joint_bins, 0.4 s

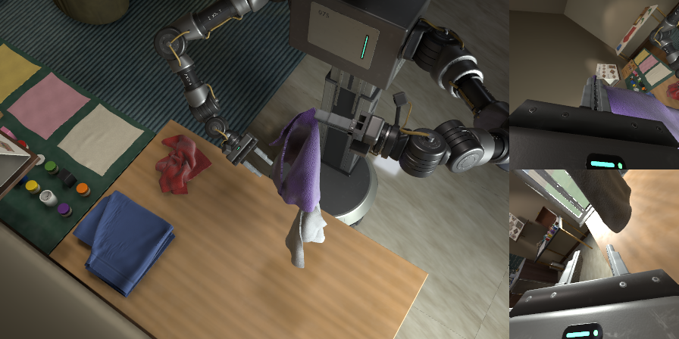R joints 70 38 -124 98 13 18 -89, 463 -62 1020, 7 93 -35, 82 -25 -51, 45. L joints 108 49 -73 88 -20 42 34, 575 153 1653, 15 -99 1, -30 -5 -95, 3. Torso joints 934. Base. Camera 1091 356 2482, -37 -27 -89, -54 84 -3

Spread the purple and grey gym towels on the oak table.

128 128 128 128 128 128 128 103 137 117 114 104 129 165 88 0 128 128 128 128
